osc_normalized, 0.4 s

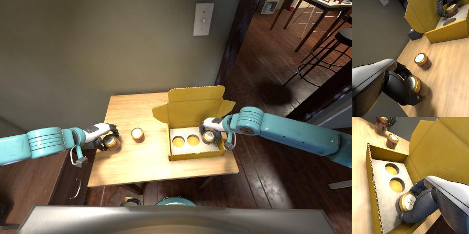R 412 -142 832, -8 -3 -100, 73 67 -8, 48, tips 15 15 124, 21 78 125, 4 79 125. L 372 278 854, 3 -2 -100, -91 42 -3, 48, tips 16 -15 125, 22 -78 126, 4 -79 125. Base. Camera 135 1 1369, 58 1 -81, 1 -100 0

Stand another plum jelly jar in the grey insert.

[-0.003, -0.002, -0.007, 0.000, 0.000, 0.000, -0.27, -0.001, -0.125, 0.013, 0.002, 0.100, 0.007, -0.005, 0.074, 0.007, 0.000, 0.000, 0.000, 0.000, 0.000, 0.000, 0.30, 0.000, 0.000, 0.000, 0.000, 0.000, 0.000, 0.000, 0.000, 0.000, 0.000, 0.000, 0.000]
